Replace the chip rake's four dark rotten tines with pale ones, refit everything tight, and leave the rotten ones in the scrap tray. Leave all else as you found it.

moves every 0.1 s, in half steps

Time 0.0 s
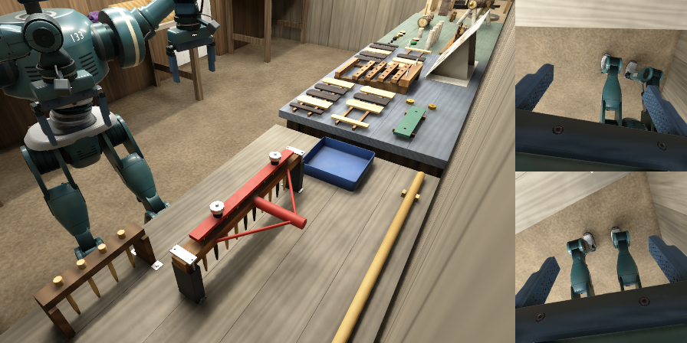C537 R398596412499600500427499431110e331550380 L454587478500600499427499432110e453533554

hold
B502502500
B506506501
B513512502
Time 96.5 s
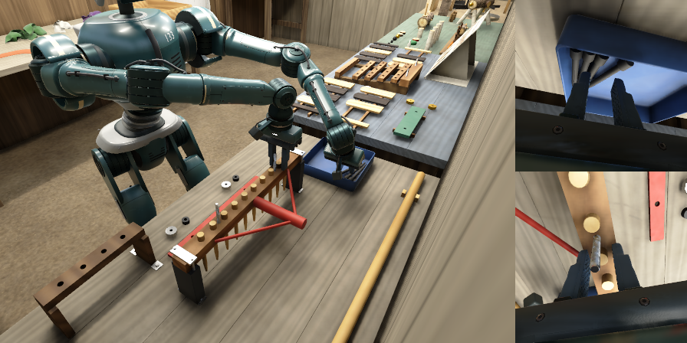C537 R513638436500600500417500556028e444567411 L572662465530585543418500557027e528586504

R500476500 L500476500
R499450499500500500519 L500450500500500500519
R496420498 L500420500497500503500
R489406494 L497402500494500505500
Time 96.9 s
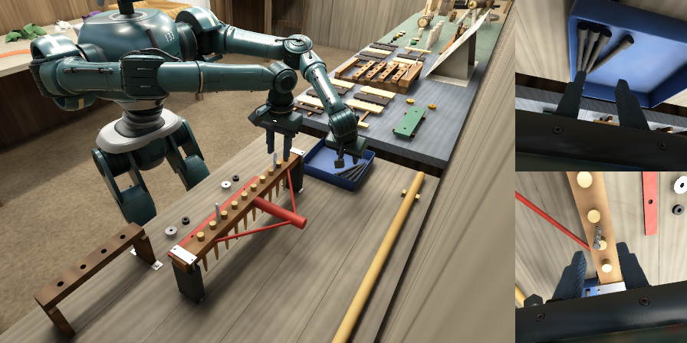C537 R512625436500600500417500556044e443561410 L572650464529586542418500557041e530581507

R458428473 L493392498491498505500
R425462452 L489390497490500506500e507442534
R407488438e423464413 L476394492491500508500e500444527
R403498436 L461400489491500508500
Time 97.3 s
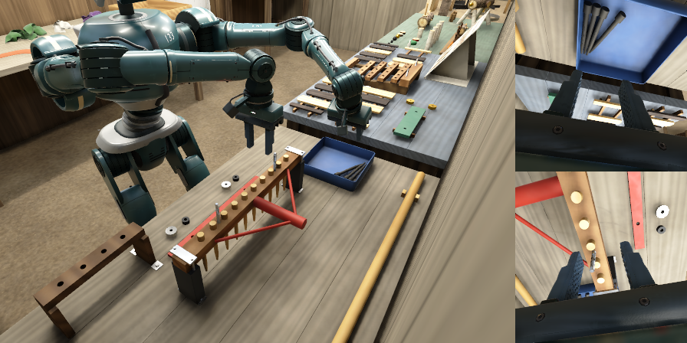C537 R497617425500600500417500556047e431552397 L568627463525590536418501557046e531569514

R402500438 L439416485491498508500
R403502436 L419434481491498508500
R404502438 L404460476490500506500
R403502436 L394482474490500506500e497478503
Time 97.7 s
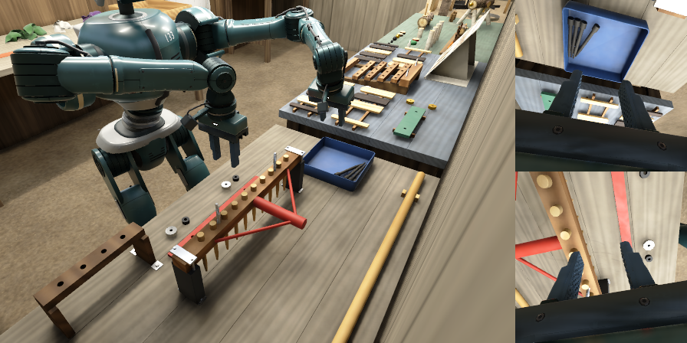C537 R476618412500600500417500556047e411549382 L550615459521594528418501557046e531563518

R404502438 L391498474491500508500e495474494
R404504438 L388502474491500508500e495482488
R410520441 L388504474491500508500e497494484
R417538446 L390504472491500508500e497500479
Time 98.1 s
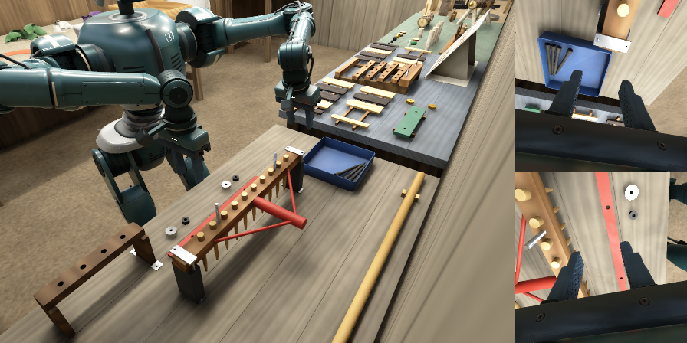C537 R456620400500600500417500556047e390550374 L526614453516596522418501557046e530559516

R436568458 L388504474490498509500e493496468
R458594471 L390502472490498509500
R477610483499500501500e496542490 L390502472490500506500
R489614491 L391510474490500506500
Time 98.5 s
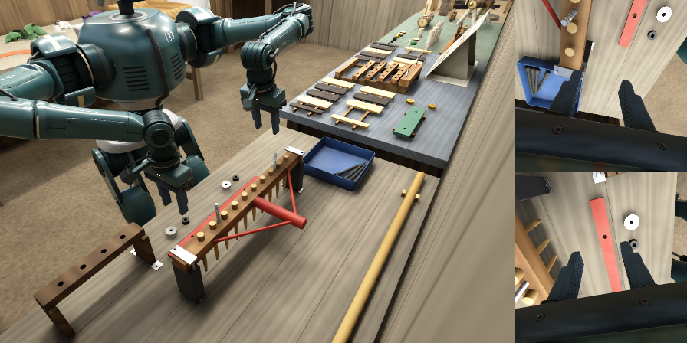C537 R448640394500600500417500556047e381559370 L503615447511598515417501556046e529559509

R497612497 L401530476490500509500
R500608500 L411554478490500509500
R500590500 L433582482491500508500
R500562500 L457598488490500506500
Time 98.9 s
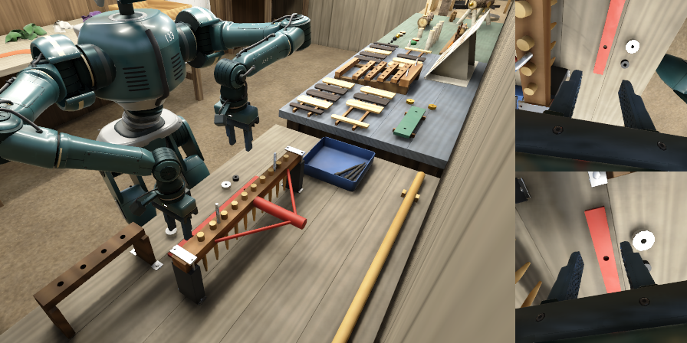C537 R448661394500600500417500556047e386570369 L486628443506600508417500556046e527564500

R500532500 L476608494488500508500
L489610497490500509500
L496610498493502507500
L499608499493502504500
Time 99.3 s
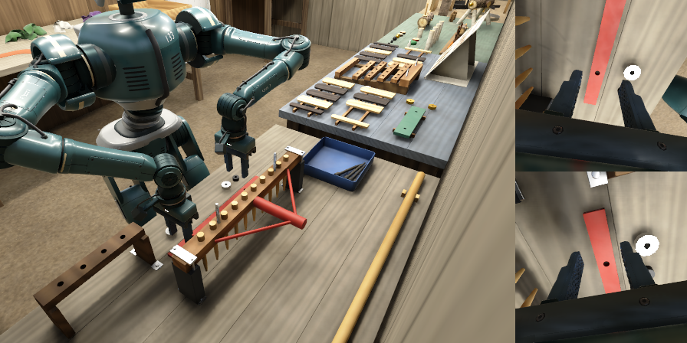C537 R448664394500600500417500556047e387572369 L483652442501600501417500556046e527579500

L499586499
L500560500
L500532500
hold
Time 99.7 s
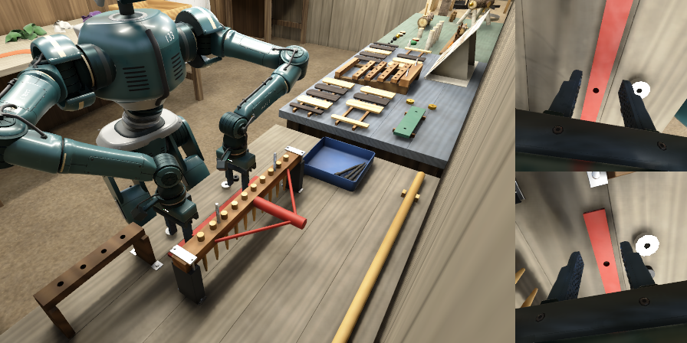C537 R448663394500600500417500557047e387572369 L483663442500600500417500556046e527587500

hold
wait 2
R500524500 L500522500
R501546501e517520501 L500544500
R500552503e518522502 L500552500e496520498
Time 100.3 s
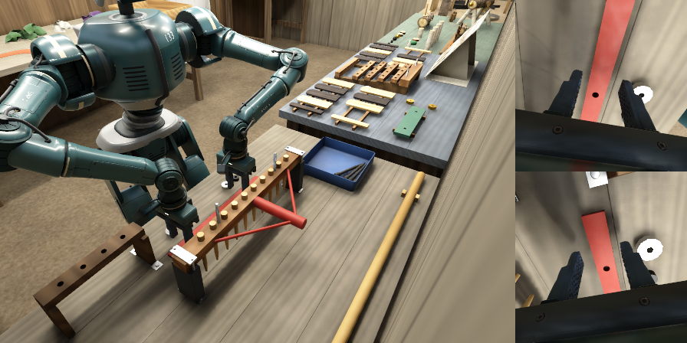C537 R448668394500600500418500557047e389574370 L483667442501600500417500556046e526589500

R501540501 L500542497e495520497
R500524500 L499524499e496510496
Le499504499
hold
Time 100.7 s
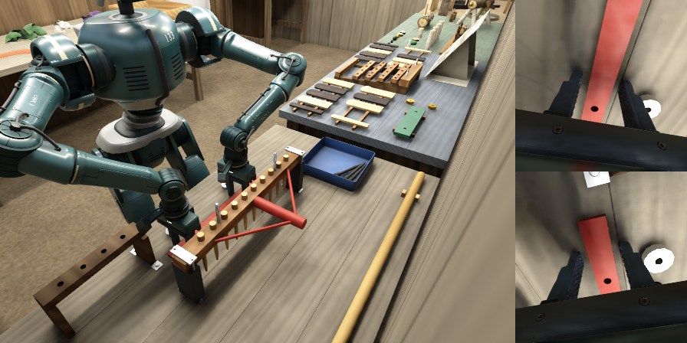C537 R448674394500600500417500556047e391577370 L483673442501600500417501556046e525592499

R499500501500502500460 L500500500500500500460
R500500500500502500460 L500500500500500500460
R500500500500500500460 L500500500500500500460
R500500500500500500464 L500498500500500500465
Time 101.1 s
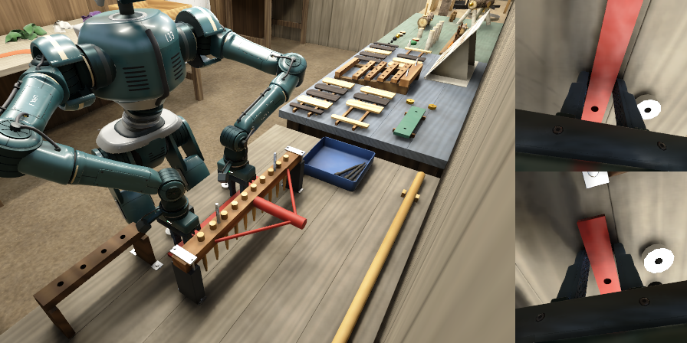C537 R448674394500600500418500557028e390577370 L483673442501600500417501556028e525592499

hold
hold
hold
hold
R500476500 L500476500
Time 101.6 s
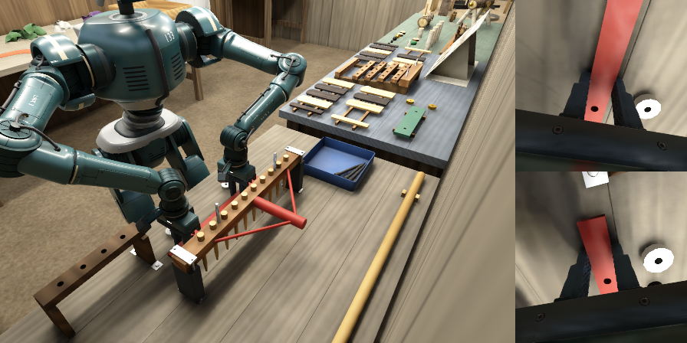C537 R448673394500600500418500557027e390577370 L483673442501600500418500557027e525592499

R500448500 L500448500
R500420500 L500420500
R500402500 L500402500
R500394500e477442502 L500394500
